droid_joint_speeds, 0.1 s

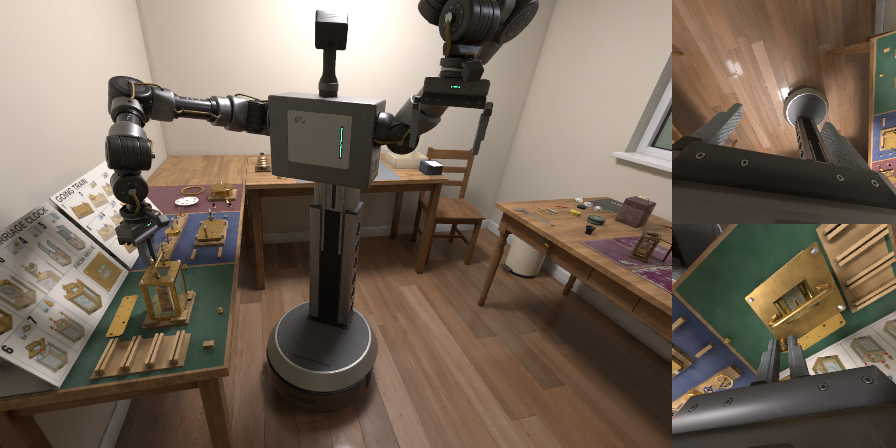R joints 105 35 -124 91 -64 13 -134, 561 -318 153, -1 2 -100, 99 16 0, 13. L joints -16 147 34 103 -79 53 135, 425 375 513, 0 0 -100, 0 -100 0, 110. Torso joints 776. Base. Camera 1091 357 647, -85 -25 -46, -31 95 5

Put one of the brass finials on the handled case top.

[-0.17, 0.07, 0.34, -0.04, -0.27, -0.14, 2.08, 0.97, 0.00, 0.00, 0.00, 0.00, 0.00, 0.00, 0.01, 0.00, 0.000, 0.000, 0.000, 0.00]
